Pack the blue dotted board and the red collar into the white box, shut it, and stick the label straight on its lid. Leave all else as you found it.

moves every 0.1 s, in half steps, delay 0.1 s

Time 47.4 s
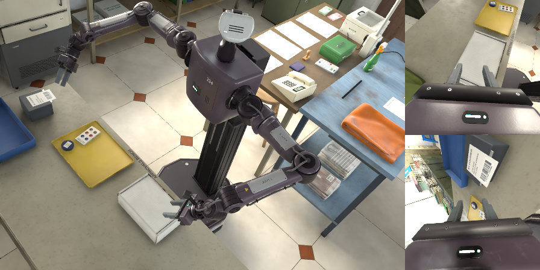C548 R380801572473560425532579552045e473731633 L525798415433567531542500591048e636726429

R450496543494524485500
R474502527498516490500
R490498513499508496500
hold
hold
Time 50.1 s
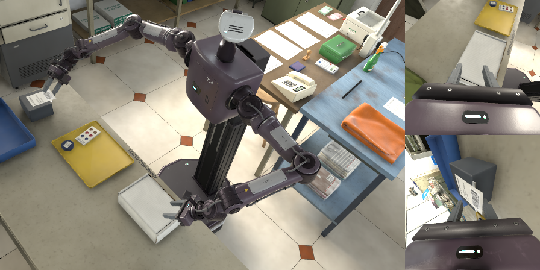C548 R369817566464554424544582537045e466741622 L525798415433567531542500591048e636727429

R502498499501500502460
R501496502500500500460
hold
R497494499499500503467
hold
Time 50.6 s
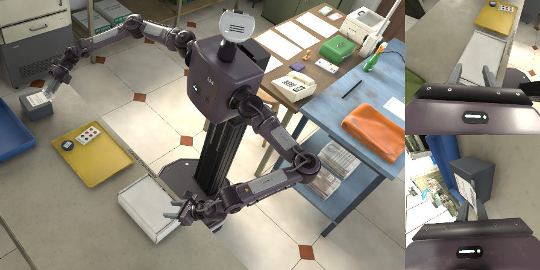C548 R370817567464554424543582537003e466741623 L526798415433567531542500591048e636727429

R496504495
hold
hold
hold
hold
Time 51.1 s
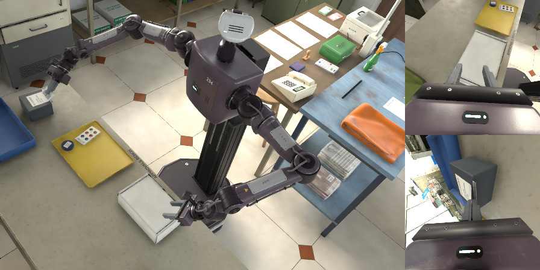C548 R369817566464554424543582537000e466741622 L525798415433567531542500591048e636727429

hold
hold
hold
hold
R501498504
hold
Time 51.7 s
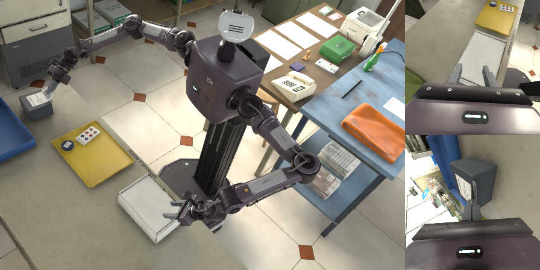C548 R369817566464554424543582537000e466742622 L525798415433567531542500591048e636727429

hold
R501482502
R500468500
R499456498
R499448498
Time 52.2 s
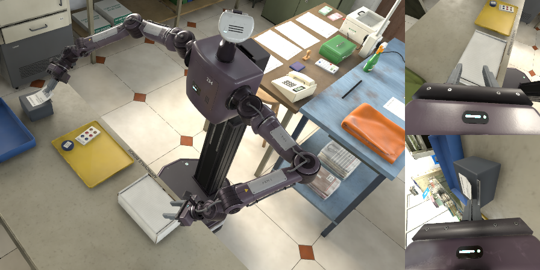C548 R369813566464554424543582538000e466739624 L525798415433567531542500591048e636726429

R499440496
R501436491
R519440473
R541450458
R563470443
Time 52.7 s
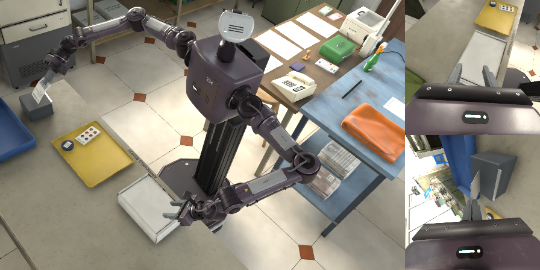C548 R371798561464554424543582537000e470732630 L525798415433567531542500591048e636727429

R577488433500498500500
R583498426
R583500426
R583498426
R583498428499498498500
